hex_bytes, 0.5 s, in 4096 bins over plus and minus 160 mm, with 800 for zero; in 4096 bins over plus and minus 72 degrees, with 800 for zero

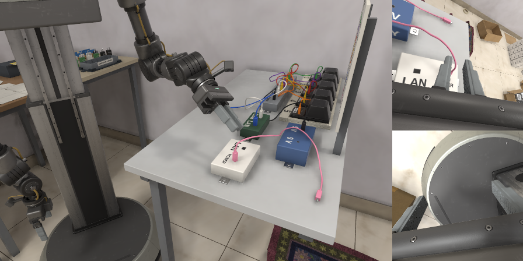R -611 786 705, 0 100 -1, -34 0 94, 110. L 86 312 580, 53 54 -65, -57 -34 -75, 20. Base. Camera 1239, -2 48 87, 100 4 0

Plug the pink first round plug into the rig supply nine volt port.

8008008008008008000009FC81C9588FD7924E6AC9800800800
